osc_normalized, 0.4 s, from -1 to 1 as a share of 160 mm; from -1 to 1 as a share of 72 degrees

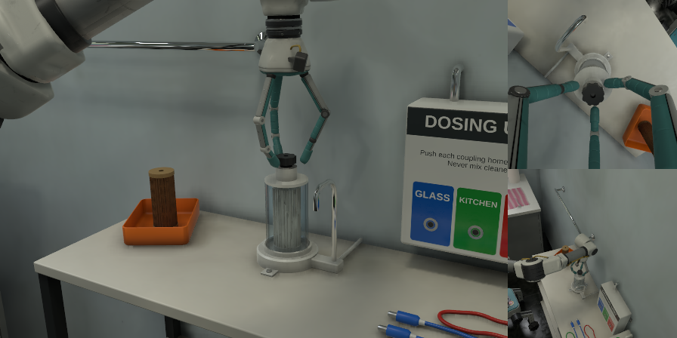R 539 -409 194, 0 0 -100, -15 99 0, 46, tips 0 -30 199, 28 11 199, -22 18 199. Base. Camera -349 -748 456, 87 39 -28, 40 -91 -3

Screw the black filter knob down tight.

[-0.127, 0.099, 0.328, 0.000, 0.000, 0.000, 0.09, 0.000, -0.052, -0.002, 0.043, 0.041, -0.001, -0.062, 0.021, 0.000, 0.000, 0.000, 0.000]
